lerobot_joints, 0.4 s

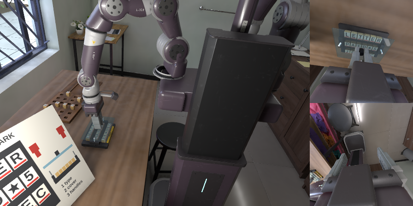R joints -5 -4 20 130 0 34 5, 306 -167 279, 0 0 -100, 0 -100 0, 94. L joints 109 22 59 85 -7 21 -11, -42 459 66, 0 -14 -99, 100 1 0, 15. Torso joints 783. Base. Camera -739 223 661, 84 1 -54, 8 -99 10
{"right_j1.pos": -4.8, "right_j2.pos": -4.0, "right_j3.pos": 20.3, "right_j4.pos": 129.7, "right_j5.pos": 0.0, "right_j6.pos": 34.1, "right_j7.pos": 4.7, "right_grip.pos": 100, "left_j1.pos": 108.7, "left_j2.pos": 22.0, "left_j3.pos": 59.4, "left_j4.pos": 85.4, "left_j5.pos": -7.4, "left_j6.pos": 21.2, "left_j7.pos": -10.9, "left_grip.pos": 16, "t1.pos": 783.2, "forward.pos": 0.0, "left.pos": 0.0, "turn_left.pos": 0.0}

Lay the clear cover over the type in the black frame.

{"right_j1.pos": -4.8, "right_j2.pos": -3.9, "right_j3.pos": 20.3, "right_j4.pos": 129.7, "right_j5.pos": 0.0, "right_j6.pos": 34.0, "right_j7.pos": 4.8, "right_grip.pos": 100, "left_j1.pos": 108.7, "left_j2.pos": 24.2, "left_j3.pos": 59.9, "left_j4.pos": 83.9, "left_j5.pos": -7.9, "left_j6.pos": 19.9, "left_j7.pos": -10.4, "left_grip.pos": 12, "t1.pos": 783.2, "forward.pos": 0.1, "left.pos": 0.2, "turn_left.pos": 0.0}
